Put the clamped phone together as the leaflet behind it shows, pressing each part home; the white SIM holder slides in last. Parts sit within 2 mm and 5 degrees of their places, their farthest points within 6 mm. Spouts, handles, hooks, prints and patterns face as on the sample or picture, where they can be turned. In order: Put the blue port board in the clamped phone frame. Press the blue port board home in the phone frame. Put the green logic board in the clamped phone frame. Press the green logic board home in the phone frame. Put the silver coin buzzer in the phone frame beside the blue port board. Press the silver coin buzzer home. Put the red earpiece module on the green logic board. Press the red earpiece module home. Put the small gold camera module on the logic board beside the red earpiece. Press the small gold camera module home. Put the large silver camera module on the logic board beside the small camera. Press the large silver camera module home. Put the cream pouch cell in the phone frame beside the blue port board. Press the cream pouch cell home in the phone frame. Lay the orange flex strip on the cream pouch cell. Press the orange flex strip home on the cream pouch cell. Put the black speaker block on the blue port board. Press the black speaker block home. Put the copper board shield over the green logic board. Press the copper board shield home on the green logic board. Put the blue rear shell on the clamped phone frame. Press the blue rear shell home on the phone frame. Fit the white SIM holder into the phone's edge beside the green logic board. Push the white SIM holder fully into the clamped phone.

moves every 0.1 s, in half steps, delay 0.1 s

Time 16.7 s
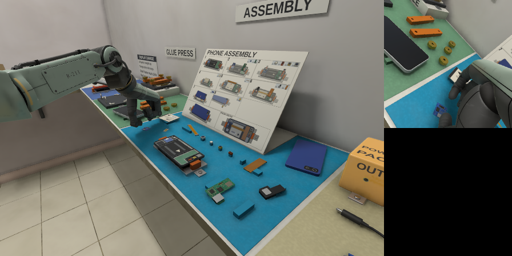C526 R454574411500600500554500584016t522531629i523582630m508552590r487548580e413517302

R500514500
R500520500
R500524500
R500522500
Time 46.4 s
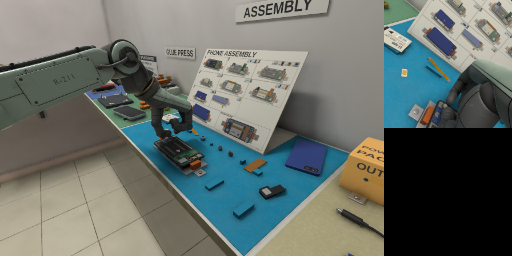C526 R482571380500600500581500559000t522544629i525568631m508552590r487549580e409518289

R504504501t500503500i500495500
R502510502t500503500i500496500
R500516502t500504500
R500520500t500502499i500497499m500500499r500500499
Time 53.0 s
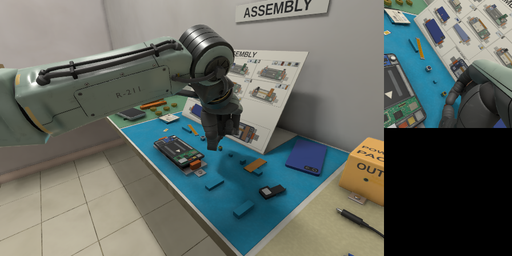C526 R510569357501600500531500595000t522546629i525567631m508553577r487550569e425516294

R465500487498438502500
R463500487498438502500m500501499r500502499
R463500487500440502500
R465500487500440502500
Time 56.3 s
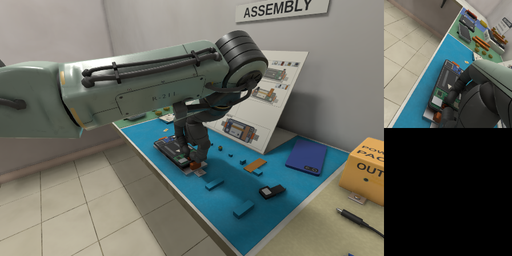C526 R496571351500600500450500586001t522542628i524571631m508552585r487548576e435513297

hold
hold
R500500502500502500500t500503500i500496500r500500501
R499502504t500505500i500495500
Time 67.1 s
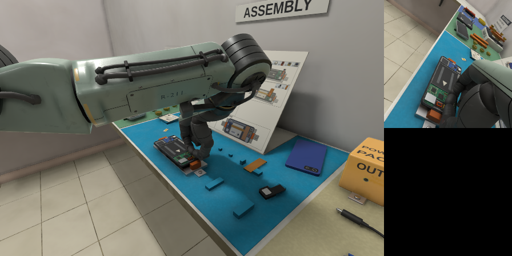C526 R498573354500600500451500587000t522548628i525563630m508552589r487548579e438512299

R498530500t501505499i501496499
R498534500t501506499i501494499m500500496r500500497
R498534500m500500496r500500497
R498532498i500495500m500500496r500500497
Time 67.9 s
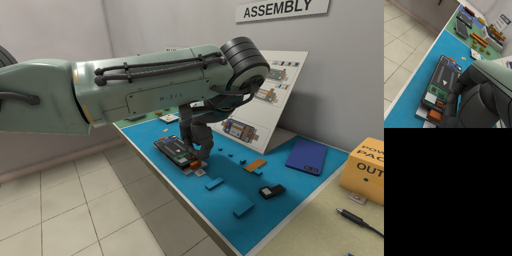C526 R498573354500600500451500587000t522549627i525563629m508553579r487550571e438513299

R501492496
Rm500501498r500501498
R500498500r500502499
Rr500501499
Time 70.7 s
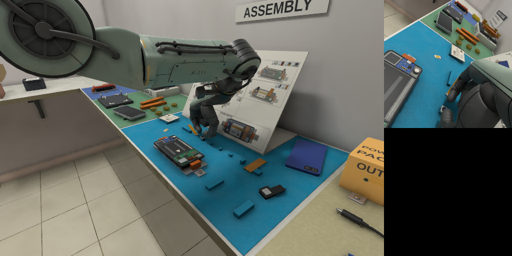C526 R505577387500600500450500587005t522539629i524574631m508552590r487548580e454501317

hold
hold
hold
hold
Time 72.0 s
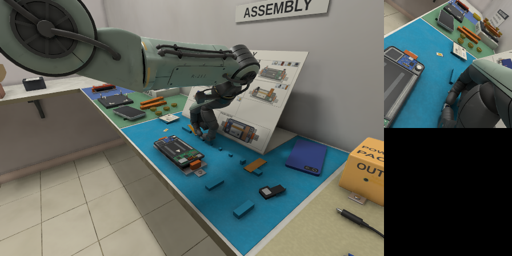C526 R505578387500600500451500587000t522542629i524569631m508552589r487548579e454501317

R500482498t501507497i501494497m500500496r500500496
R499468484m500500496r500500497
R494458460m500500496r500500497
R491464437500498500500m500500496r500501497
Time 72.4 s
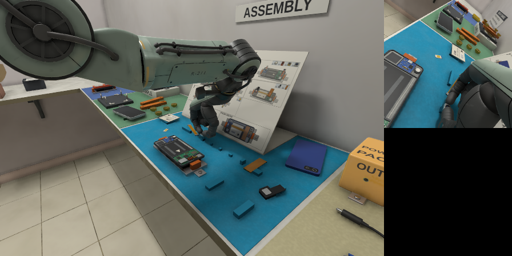C526 R505573384500600500451500587000t522542629i524569631m508552583r487549574e451504314

R489480417
R489494410m500500496r500501497
R491500418
R492504434m500501497r500501497
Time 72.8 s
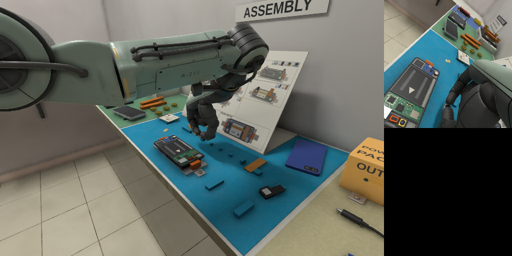C526 R502569367501600501450499587000t522542629i524569631m508552579r487550570e444510304

R493510448
R495512464
R496512480m500502499r500501499
R498510492
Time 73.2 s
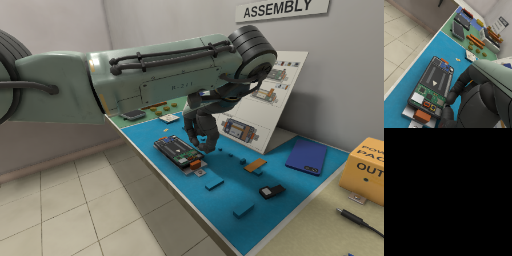C526 R501570357500600501450499587000t522542629i524569631m508553577r487551568e441511300

R500506500498500500500
hold
hold
hold
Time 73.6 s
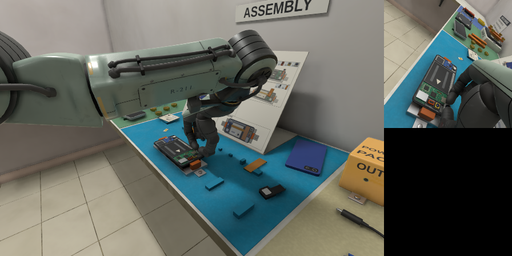C526 R501572356500600500450500587000t522542629i524569631m508555576r487551567e441511301

R500504498
R500508498
R498508498
R498508500
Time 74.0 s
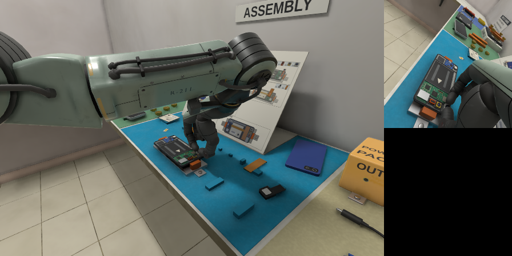C526 R501573356500600500450500587000t522542629i524569631m508555576r487551567e441511300

hold
hold
hold
Rt501503499i501497499
R498498502t500499500i500499500
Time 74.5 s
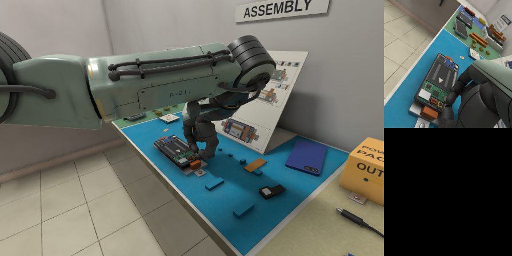C526 R501573356500600500450500587000t522542629i524569631m508555576r487551567e441511300

R497498505i500501500
R497500507
Rt500499500i500503500
Rt500500499
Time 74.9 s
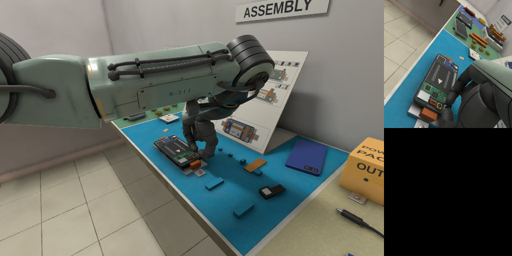C526 R500573357500600500450500586003t522539629i524569631m508555576r487551567e441511301

R502500498t500499499i499503500
R503498495t500499499
R503492493i499502500m500499502r500499502
R503488493t500501500i500501500m500499506r500498506
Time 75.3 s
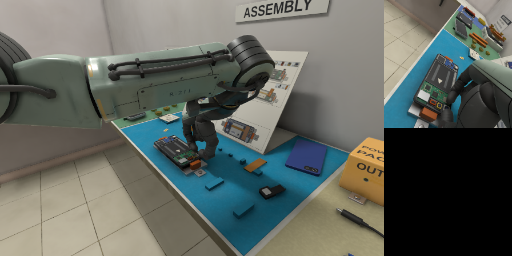C526 R501573357500600500450500587006t522538628i524573631m508554576r487551567e441511300

R505492493m500500507r500499506
R505496493m500500507r500499507
R503498495m500500507r500499506
Rm499499506r500499505
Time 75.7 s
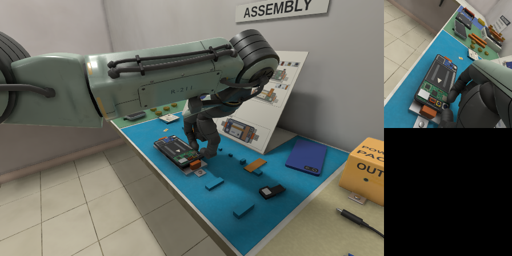C526 R502571355500600500450500587005t522539629i524573631m508554584r487549575e441511300

Rm499500503
Rm500499502
Rt500501500i500498499r500500501
R498500502500502500500t500505500i501494499
R497500505500504500500i501495500
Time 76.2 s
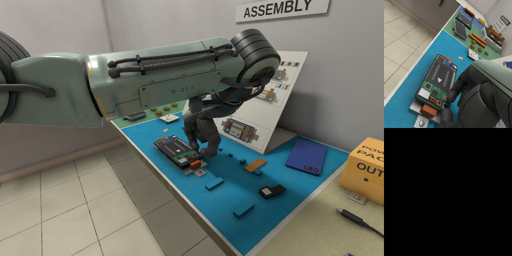C526 R502571355500600500450500587003t522540629i524572631m508552589r487549580e441511300

R497502505500506500500t500504500
R497504505t500500499i500499499
R499510504500502500500t500502498i500497498m500500497r500500498
R500516502t500501500i500499500m500501500r500499500
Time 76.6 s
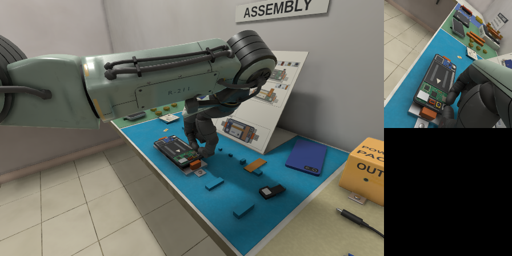C526 R501572356500600500453500588000t522544628i525568630m508552589r487549580e440512300

R500520502t500500501i500499500r500499500
R498522500t500502500i500498500m500500499r500500498
R498528500t500503499i500496499m500500496r500500496
R498534500
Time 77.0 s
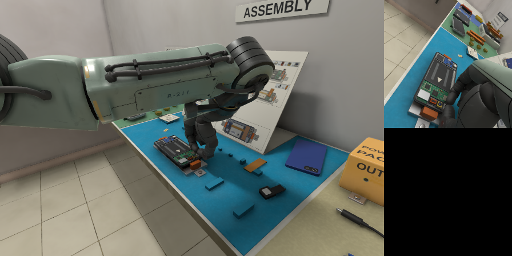C526 R501574356500600500453500588000t522546626i525566628m508553588r487548578e441511300

Rm500500496r500500496
Rm500500496
R500518498m500500496r500500497
R499506496m500500496r500501497
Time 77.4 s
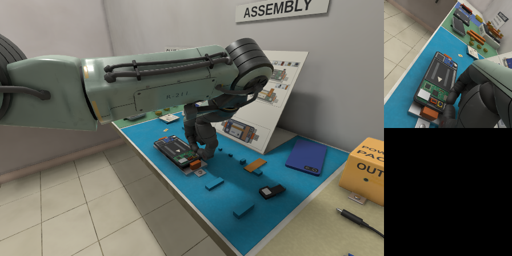C526 R501574357501600500453500588000t522545625i525565627m508553582r487548573e441511300

R501496496
R501488496i500499501m500500497r500501497
R500488498t501502500m500500497r500501497
Rt500498502i499504502m500499507r500498508
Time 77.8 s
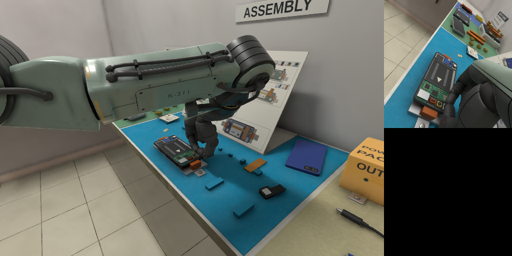C526 R501573356500600500453500588000t522547626i525563628m508553578r487549570e440512300

Rr500498508
Rr500499508
Rt500499501m500500503r500501504
Rm500500503
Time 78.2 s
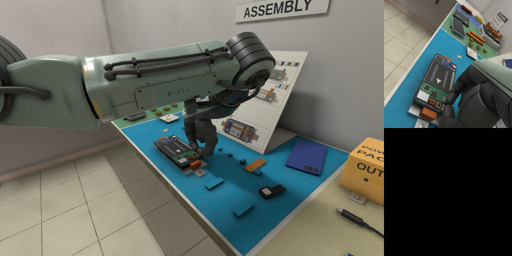C526 R501572356500600500453500588000t522546628i525567630m508552586r487548578e440512300

R500490500
R500478500m499501502
R500470500m499501502
R498470500
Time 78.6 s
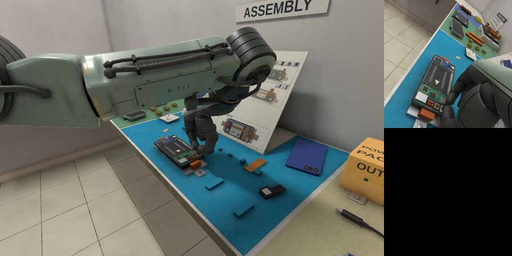C526 R501569356500600500453500588000t522545629i525567630m508552588r487548580e440512300

R500480500m500500501
hold
hold
R500500500
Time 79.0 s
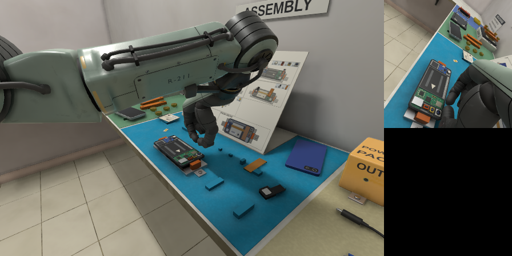C526 R501565356500600500453500588000t522545629i525568630m508552590r487548580e440512300

Rt500498503i500502502m500500502
Rt501490511i497517515m499500514
Rt501470520i501538521m498518542
Rt497455517i502548514m498556555
Rt498460508i505534504m499568541
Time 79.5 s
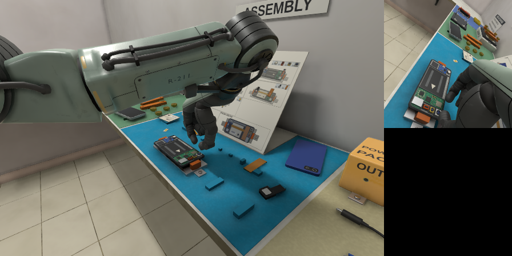C526 R501565356500600500453500588035t523524646i523597650m506560622r487548580e440512300

Ri506515498m502553515
Rt499486497i505507498m503523501
Rm502508500
Rm501503500
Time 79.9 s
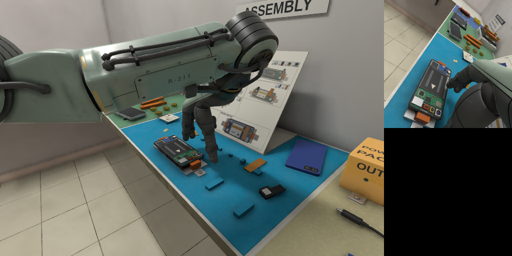C526 R501565356500600500453500588112t520490648i530620651m508623650r487548580e440512300

Rm500502500
hold
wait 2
R497490507t500507502i500499500m500498500
R492482518500498500500t500511502i500496500m500494500
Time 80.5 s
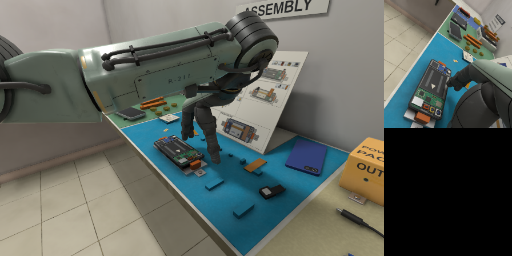C526 R501565356500600500453500588115t520487647i530622650m508626650r487548580e440512300

R483484545500494500500t500513501i500494499m500491500
R472492569500492500500t500511500i501495498m500490500
R467498585500490500500t500509499m500490500
R464502591500490500500t500503500i500495499m500489500
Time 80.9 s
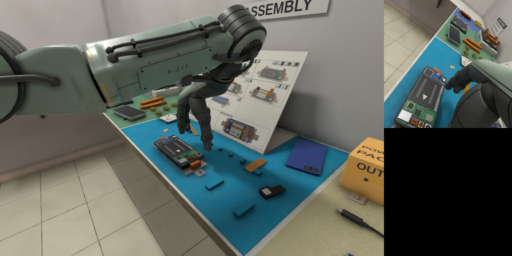C526 R496562368500600500449500586092t520502649i531612650m508615650r487548580e441510306

R462502592502490500500t500503500i500496500m500495500
R462502592502488500500t500501500i500499500m500501500
R462502592502488502500t500505500i500499500m500500499r500500499
R462502592502490502500t499500500i500499500m500498500r499500500
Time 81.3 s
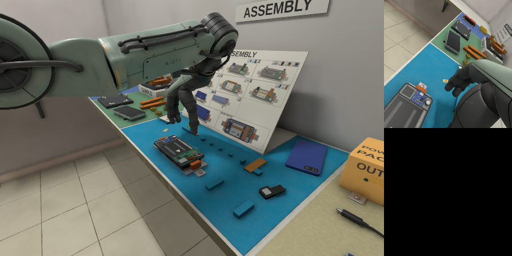C526 R488563388500600499441501581084t520506649i531608650m508609650r487548580e443507316

R464504591502490500500t500501500i500498500m500498500r499500500
R464504591502490500500t500505500i500496500m500497500r500500499
R462502592502490500500t500499500i500498500m500499500r501500500
R464502589502490500500
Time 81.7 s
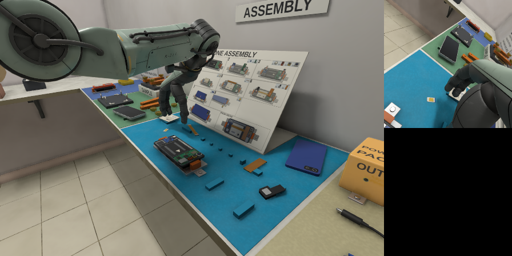C526 R480564409500600499435500576077t520510649i531605650m508606650r486548579e445501329

R468502582502490500500
R472504571502492500500
R479512556502494500500
R485516538502496500500
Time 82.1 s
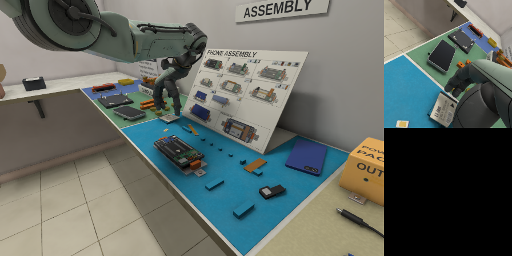C526 R473565426500600499430501571080t519507649i531605650m508606650r487548579e447492342

R492516520
R497514507
R500508500
hold
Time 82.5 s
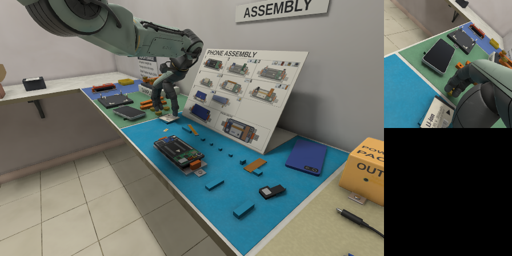C526 R471568430500600500429500571080t519507649i531605650m508606650r487548579e448489345

hold
hold
R502506500
R502514502
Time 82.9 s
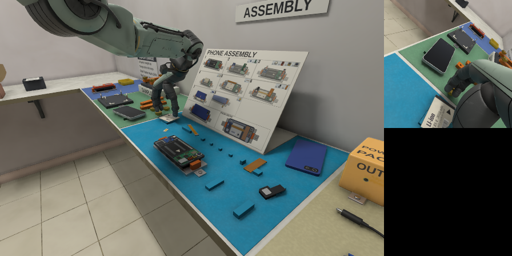C526 R471569430500600500429500571080t519507649i531605650m508606650r487548579e448489345

R500522502500498502500
R500526500
R500522500500500500500
R500514500
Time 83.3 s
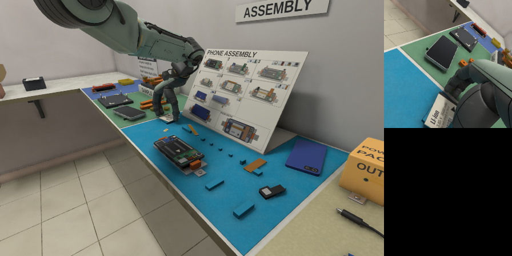C526 R472574431500600500429500570080t519507649i531605650m508606650r487548579e451486348

R500508498
hold
hold
hold
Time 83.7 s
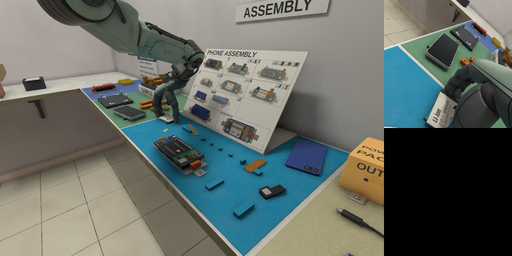C526 R472575430500600500429499570080t519507649i531605650m508605650r487548579e451485348

Rt500502500i500496500m500497500
Rt500504500i500495500m500495500
Ri500495500m500495500
Rt500504500i500495500m500495500
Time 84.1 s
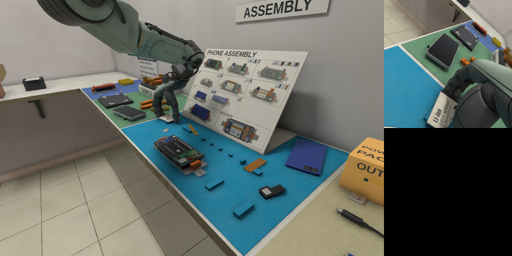C526 R471575430500600500429500570072t519509649i531601650m508601650r487548579e451485348

Rt500504500i500495500m500495500
Rt500499500i500499500m500495500
Rt500502500i500499500m500499500
Rt500504500r500500497
R500498500t500506500i500498500
